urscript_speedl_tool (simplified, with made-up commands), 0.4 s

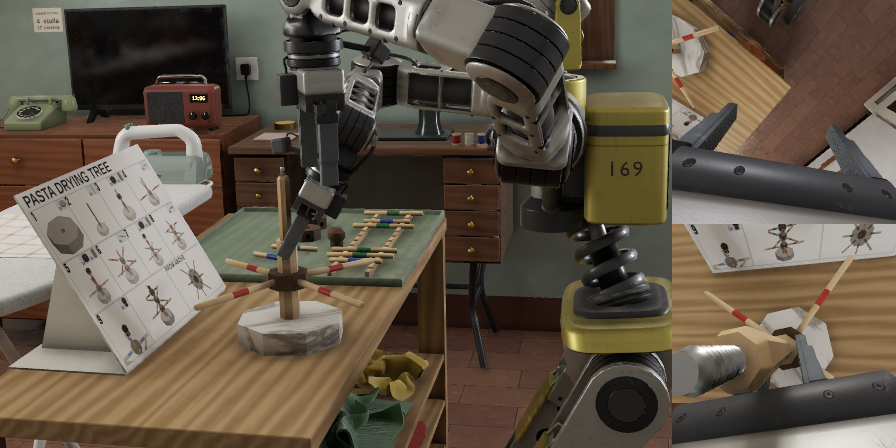R -92 444 1658, -50 87 4, 8 0 100, 29. L -31 255 1327, 0 100 0, 22 0 -98, 110. Base. Camera 1391, -1 24 97, 100 4 0

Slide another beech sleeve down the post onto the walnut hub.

right: speedl(in_tool([-0.002, -0.001, 0.001, 0.00, 0.00, 0.00]), a=5)
right: rq_move(152)
left: speedl(in_tool([0.000, 0.000, 0.000, 0.00, 0.00, 0.00]), a=5)
left: rq_move(0)
set_base([0.000, 0.000, 0.000])
